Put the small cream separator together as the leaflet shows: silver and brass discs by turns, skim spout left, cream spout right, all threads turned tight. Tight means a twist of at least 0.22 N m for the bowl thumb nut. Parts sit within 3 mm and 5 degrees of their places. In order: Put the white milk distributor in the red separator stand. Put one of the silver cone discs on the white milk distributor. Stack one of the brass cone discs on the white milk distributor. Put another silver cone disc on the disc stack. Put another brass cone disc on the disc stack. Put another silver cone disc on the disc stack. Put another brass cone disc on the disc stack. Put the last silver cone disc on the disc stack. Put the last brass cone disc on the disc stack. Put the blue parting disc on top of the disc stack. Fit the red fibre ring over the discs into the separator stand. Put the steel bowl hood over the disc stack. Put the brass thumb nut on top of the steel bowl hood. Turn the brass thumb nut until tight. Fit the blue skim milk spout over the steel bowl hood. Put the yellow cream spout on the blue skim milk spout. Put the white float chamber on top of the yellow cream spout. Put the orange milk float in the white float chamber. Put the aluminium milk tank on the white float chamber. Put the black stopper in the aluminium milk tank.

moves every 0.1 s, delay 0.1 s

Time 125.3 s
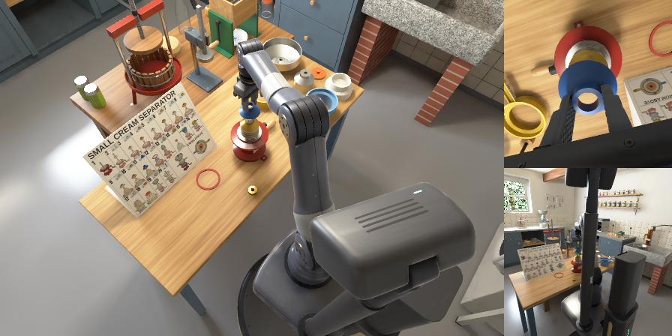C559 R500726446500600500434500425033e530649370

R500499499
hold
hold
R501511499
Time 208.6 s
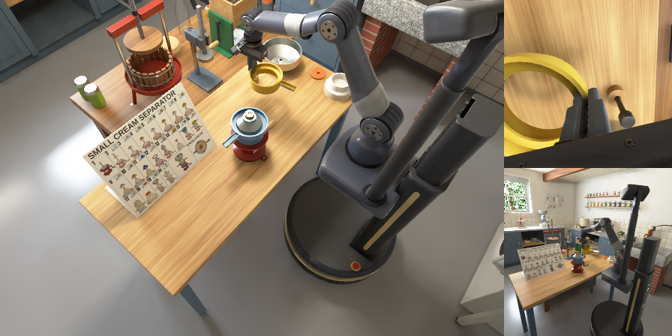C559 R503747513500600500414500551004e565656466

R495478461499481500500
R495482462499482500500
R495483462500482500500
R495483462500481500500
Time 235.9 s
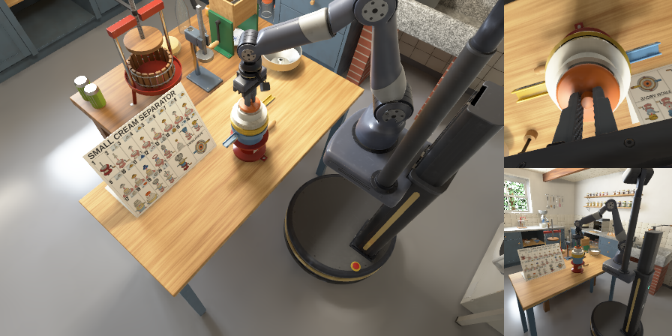C559 R501721446500600500434500425014e572618436

R501517500
R502511501
R502506501
R501501500500500500511
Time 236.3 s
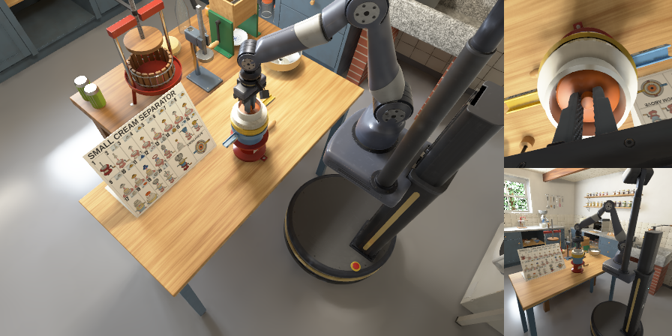C559 R501729446500600500434500425014e568620436

hold
hold
hold
hold
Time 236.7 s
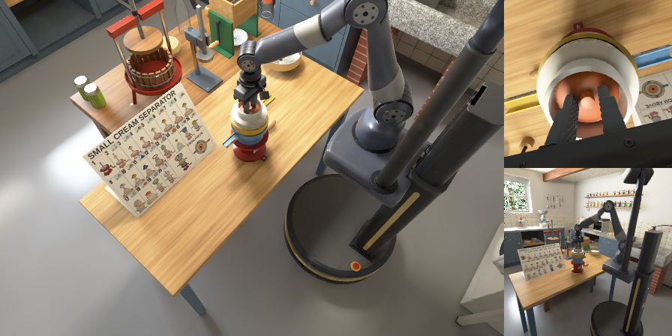C559 R501729446500600500434500425025e568621436

hold
R501485501
R502472502500500500520
R504473510
R507481520
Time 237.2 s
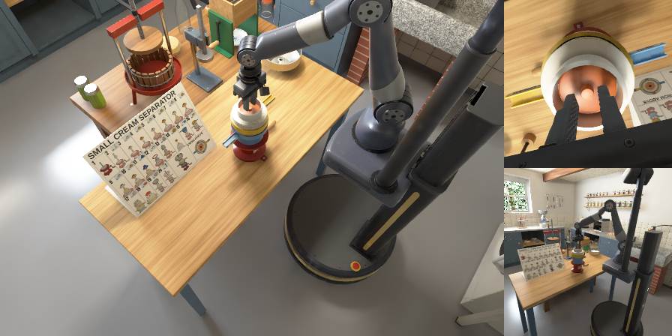C559 R501723446500600500434500425027e571619436

R511493533
R515504544
R516511549
R516513549
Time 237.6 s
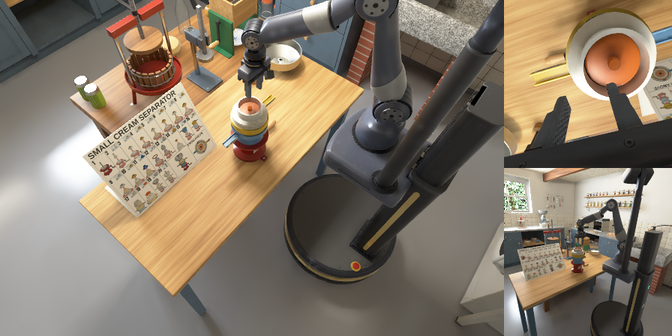C559 R504719457500600500434500425045e574618440

R516513549
R517513550
R517513550
R516512548501500501500
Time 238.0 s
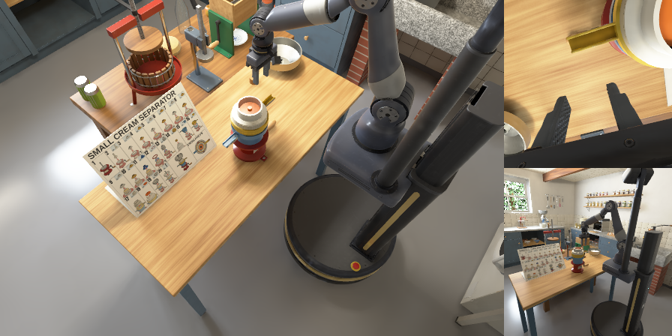C559 R512726482501600499434500425045e573620450

R516513548
R516513549
R516513549
R517513548
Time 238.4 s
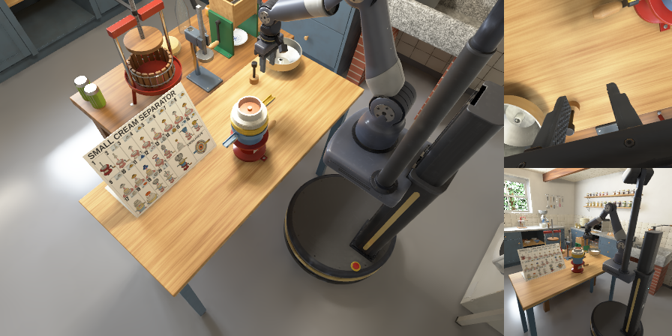C559 R518731503500600500434500425045e572624461

R517513549
R516513549
R516513549
R516512548
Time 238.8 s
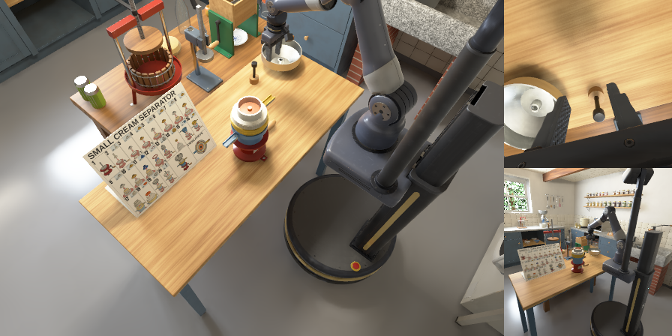C559 R525737525500600499434499425045e572631474

R516512548
R516513549
R516514548
R516514546
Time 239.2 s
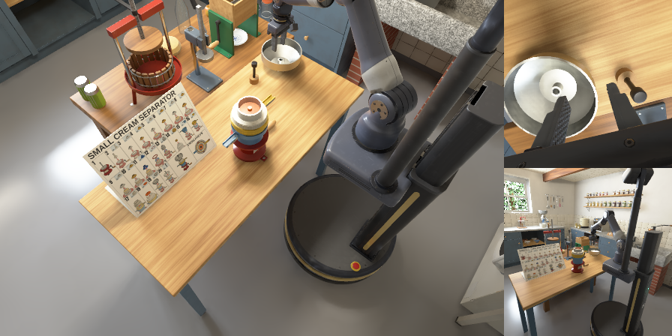C559 R532743546500600499434499425045e573641487

R515520542
R512527536
R508530523
R504527509
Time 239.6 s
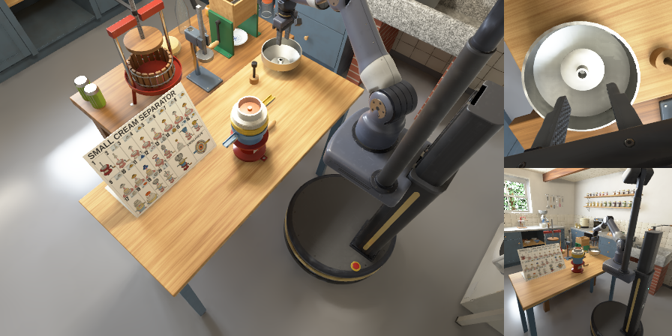C559 R538753565500600499434499425045e574655500

R501515501
R500504499
hold
hold
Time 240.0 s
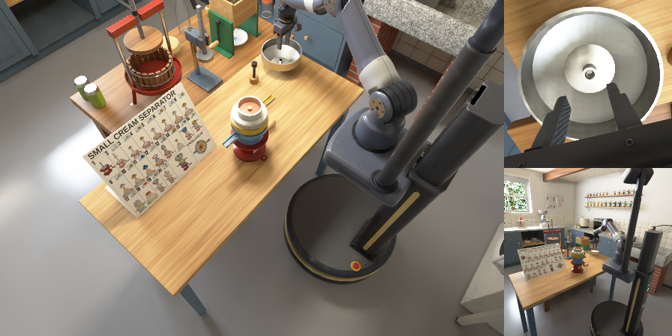C559 R539760568500600500434500425045e574661502

hold
hold
hold
R500499498
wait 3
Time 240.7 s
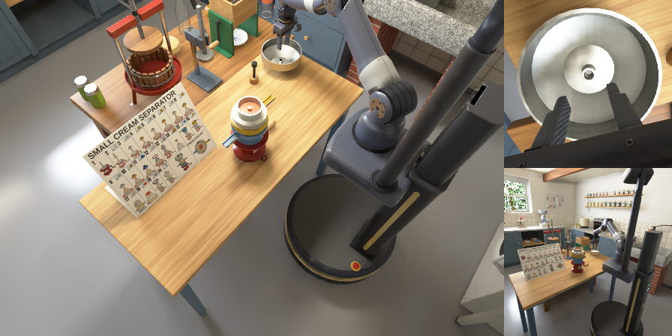C559 R538760567500600500434500425045e573660502

R499511499
R498524498
R499535498
R501539500
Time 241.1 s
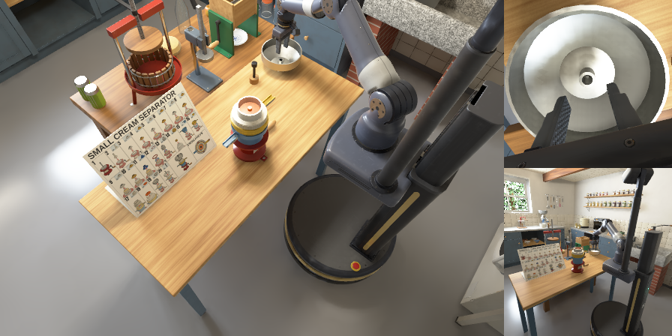C559 R538767567500600500434500425045e572664503

R501539500
R501533499
R501523499
R500512499
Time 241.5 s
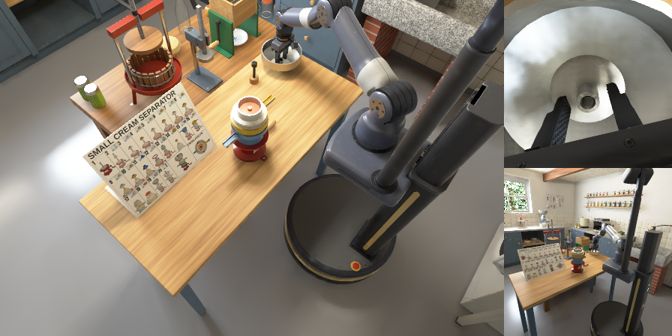C559 R538783567500600499434500425045e571674507

hold
hold
R501499500500500500467
hold
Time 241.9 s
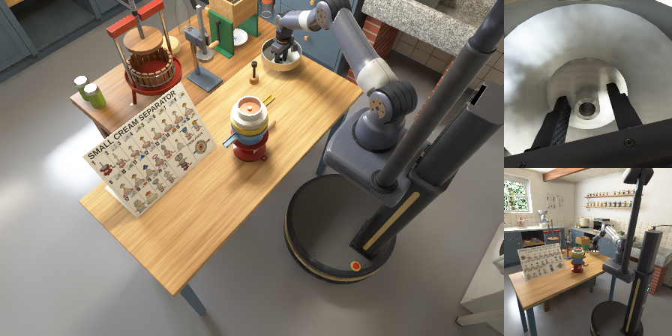C559 R538785567500600500434500425045e570676507

hold
hold
hold
hold
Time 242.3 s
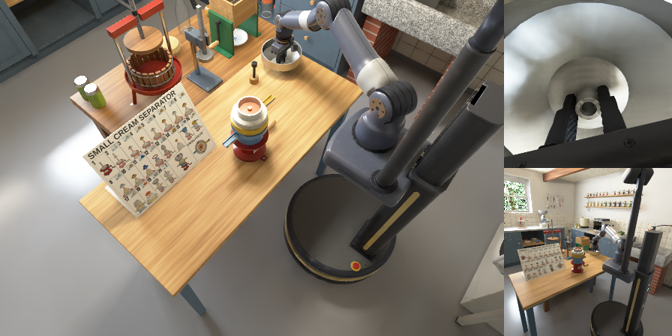C559 R538785567500600500434500425025e570677507

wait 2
R500484499
R500468497
R498456492
R496451485
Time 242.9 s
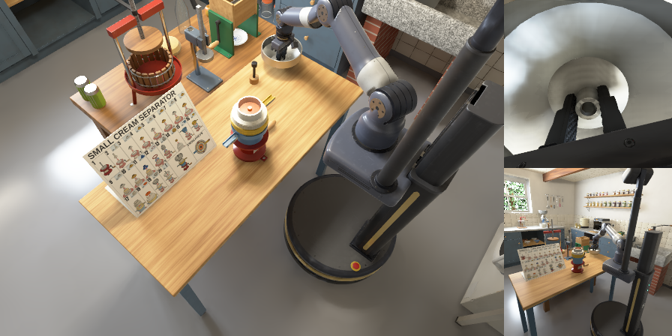C559 R538781567500600500434500425025e571672506

R493452477
R491457469
R489464462
R488469459
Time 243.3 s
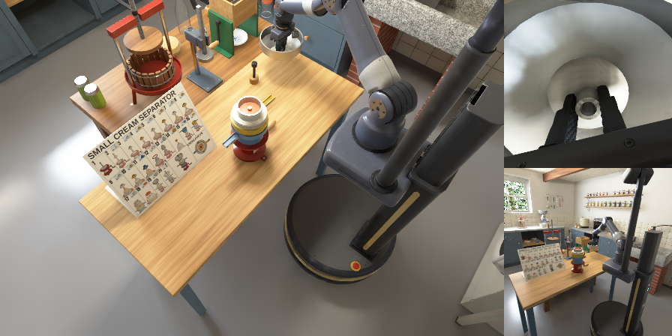C559 R535759557500600500434500425025e571654497

R486473455
R486476454
R486478453
R486478452
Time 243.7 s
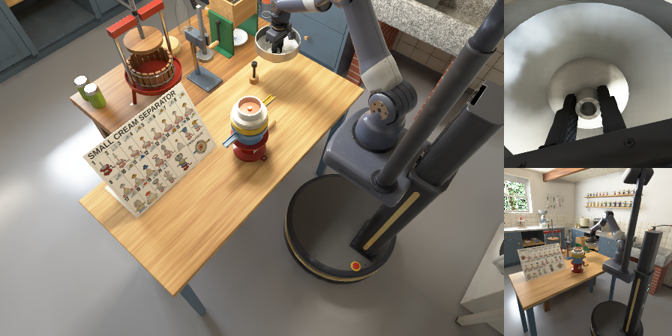C559 R530749541500600500434500425025e571639484

R486478453
R486477453
R486477453
R486478453
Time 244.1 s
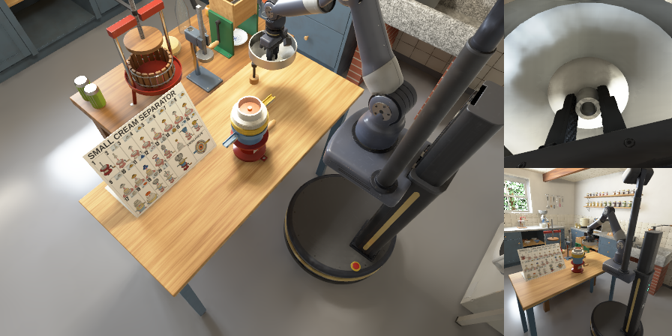C559 R522738517500600500434500425025e571629470

R486479453
R486478453
R487478453
R487478454
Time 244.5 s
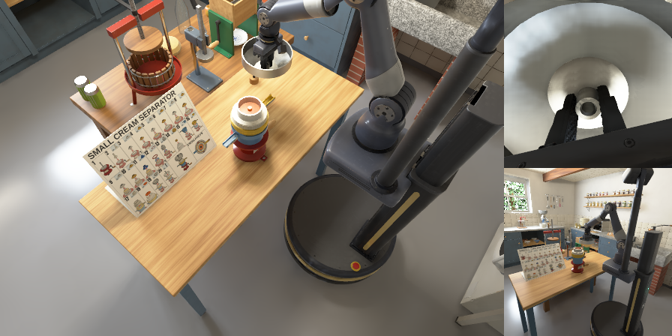C559 R517730499500600501434500425025e573622457

R486478454
R486478453
R486478453499500500500
R487478453
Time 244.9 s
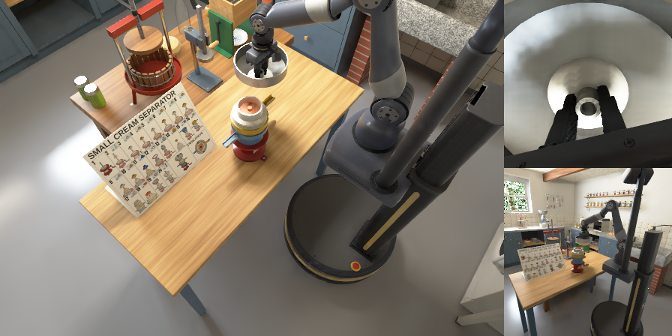C559 R510720476500600501434501425025e576618446

R487479453
R487481455
R488489460
R491500467
